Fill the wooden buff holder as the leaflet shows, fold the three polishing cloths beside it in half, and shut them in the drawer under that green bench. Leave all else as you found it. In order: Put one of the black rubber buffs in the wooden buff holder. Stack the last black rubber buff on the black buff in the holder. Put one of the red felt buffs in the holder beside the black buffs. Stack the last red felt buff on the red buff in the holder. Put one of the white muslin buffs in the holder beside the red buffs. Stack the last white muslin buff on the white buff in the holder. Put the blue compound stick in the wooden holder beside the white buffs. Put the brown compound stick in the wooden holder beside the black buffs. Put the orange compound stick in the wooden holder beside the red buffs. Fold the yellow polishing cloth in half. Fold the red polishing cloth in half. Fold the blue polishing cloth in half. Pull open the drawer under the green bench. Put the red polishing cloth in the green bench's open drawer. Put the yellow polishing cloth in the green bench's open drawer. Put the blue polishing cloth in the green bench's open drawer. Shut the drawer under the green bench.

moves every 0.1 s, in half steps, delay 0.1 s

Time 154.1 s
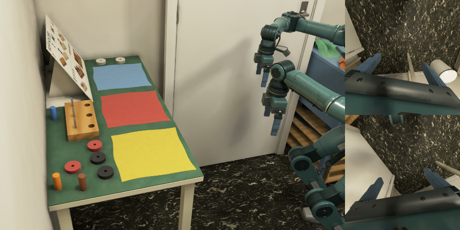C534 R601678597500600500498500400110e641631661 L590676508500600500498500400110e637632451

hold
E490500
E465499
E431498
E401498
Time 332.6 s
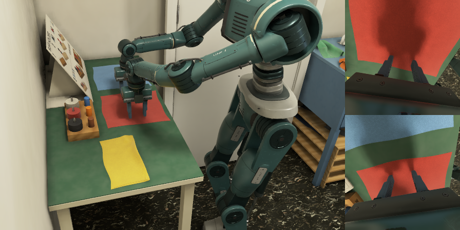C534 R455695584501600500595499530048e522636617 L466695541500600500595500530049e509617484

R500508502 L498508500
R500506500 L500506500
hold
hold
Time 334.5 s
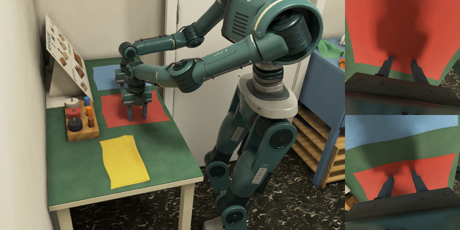C534 R455697584500600500595500530048e522636616 L466697541499600500595501530049e510617486

hold
L500506500
L502506500
R502506500500500498494 L502506500500500498494
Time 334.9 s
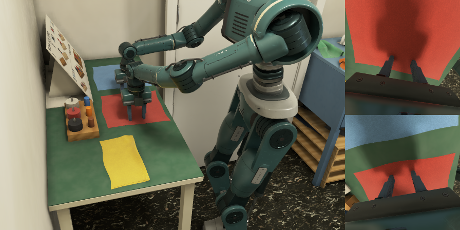C534 R455697584500600500595500530045e522636616 L466697541499600500595501530045e510617486

hold
R504508500
hold
R504508500500500498495 L504508500500500498495
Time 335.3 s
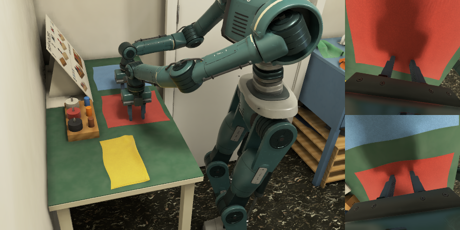C534 R455697584500600500595500530039e522636616 L466697541499600500595501530040e510617486

hold
L504506500
hold
R504508500500500498494 L502506500500500498494
hold
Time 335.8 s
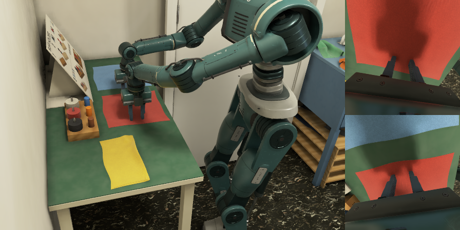C534 R455697584500600500596500530031e522636616 L466697541499600500595501530031e510617486

L504508500
hold
R504508502498500498495 L504506500502500498495
hold
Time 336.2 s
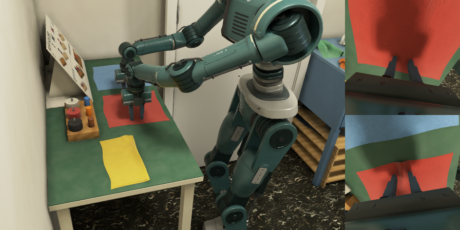C534 R455697584500600500596500530025e522636616 L466697541499600500596500530025e510617486

hold
L502508498
R502508502502500498494 L502508498500500498494
hold
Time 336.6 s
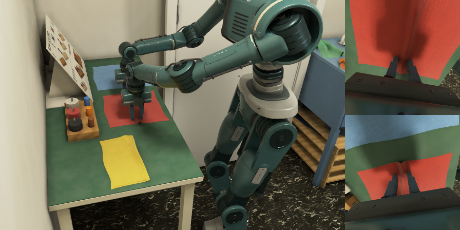C534 R455697584500600500595500530020e522636616 L465697541499600500596500530020e510617486

hold
hold
R504508500500500498495 L504506500500500498494
hold
hold
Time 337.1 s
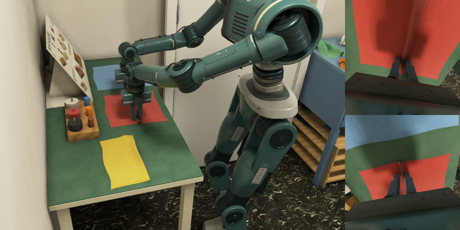C534 R455697584500600500596500530015e522636616 L466697541499600500596500529014e510617486

L504508498
R504508500500500498494 L504508498500500498494
hold
R504508502500500498497 L504506500500500498497
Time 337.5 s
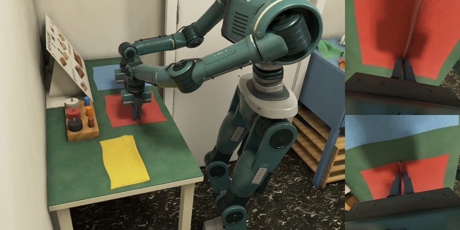C534 R455697584500600500596500530009e522636616 L466697541499600500596500529007e510617485

hold
R502510500500500500497 L502508500500500500497
R502508500
hold
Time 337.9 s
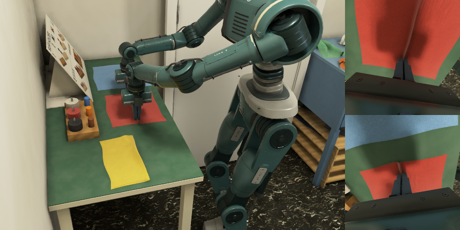C534 R455697584500600500596500530002e522636616 L466697541499600500596501529002e510617485

L502506498
hold
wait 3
R502504500 L502502498
R500498500 L502498498
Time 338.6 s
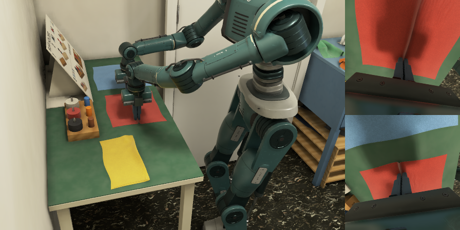C534 R455697584500600500596500530002e523636616 L466697541499600500596501529002e510618485

R500490500 L502490500
R500480502 L500480500
R500474502498500502500 L500474500498498502500
R498470500 L500470498
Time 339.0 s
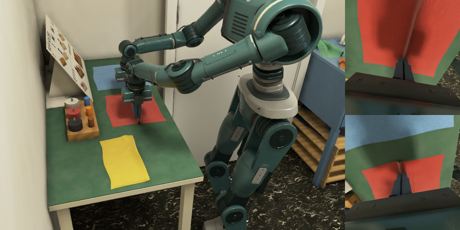C534 R455693584500600500596500530002e523635618 L466693541499600500595501530002e509616483

R500466500500500502500 L500464498
R498460500500498502500 L500460500500500502500
R498458500500498502500 L500458500
R500458498500500502500 L500458498498500502500
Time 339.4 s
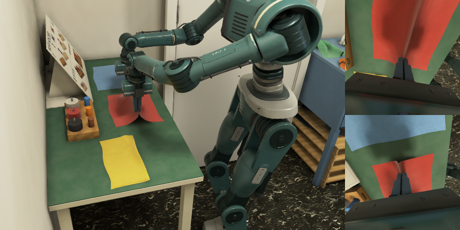C534 R455685584498600499595502530002e522634620 L466685541497600500595503530002e507613479

R500460500500500502500 L500458500
R498458500498500502500 L500458500498500502500
R500458500498500502500 L500458500
R500460500500500504500 L500460500500500502500
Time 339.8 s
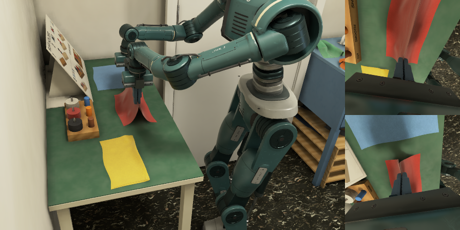C534 R455676584496600498595504530002e521632622 L466676541496600498595504530002e504609477

R498466500 L500466500500500502500
R498470500 L500470500
R500476500 L500476500498500502500
R500482500498500502500 L500480500
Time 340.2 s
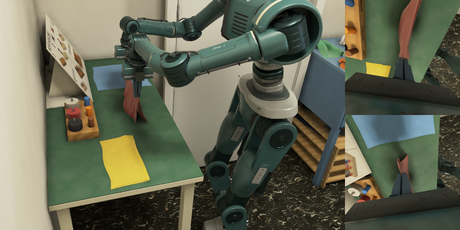C534 R455669584495600498595505530002e520631623 L466669541495600498595506530002e503607476

R500486500 L500486500
R500492500 L500492500
hold
hold
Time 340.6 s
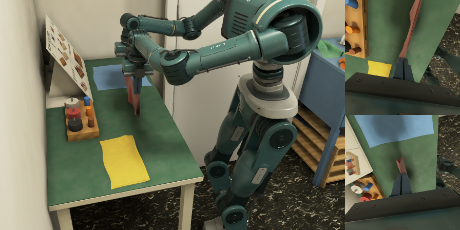C534 R455667584494600497595506530002e520630623 L466667541494600498595506530002e503606475

R500500500 L500500500
hold
hold
hold
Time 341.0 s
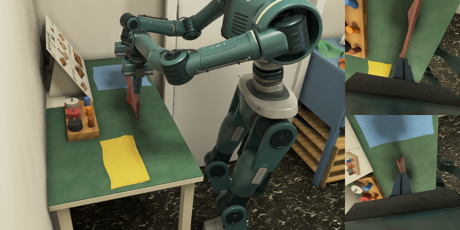C534 R455667584494600497595506530002e520630623 L466667541494600498595506530002e503606476

R501500492 L501500492
R502500484500500502500 L504500484500500502500
R503500476 L505500476500500504500
R506500470500500504500 L506500470
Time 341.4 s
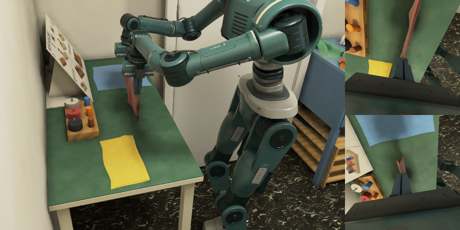C534 R455667581493600497595507530002e520631622 L467667538493600497595508530002e503606472

R507498461499500506500 L509500461498500504500
R510500453499500506500 L510500453497500506500
R511500445499500506500 L511500445497500506500
R512500437497500506500e498520466 L512500437497500506500e512508437
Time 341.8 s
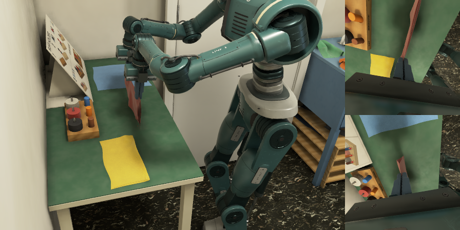C534 R457667571489599497595512530002e520633618 L469667528489599496595512530002e503606461

R510498435497500508500 L514500435497500506500
R510500435497500508500 L514500437499500508500
R510498435497500508500 L514500437497500508500
R512498433497500508500 L514500435497500508500
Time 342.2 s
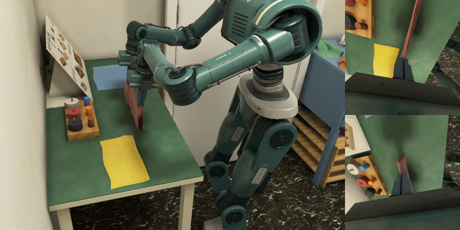C534 R459667557484598495594517530002e519637610 L472667514483598495594517529002e507607447

R512498433499500508500 L512500435497500508500
R512500435499500508500 L512500435497500506500
R512500435497500508500 L514500435497500506500
R510500435497500508500 L514500435497500508500
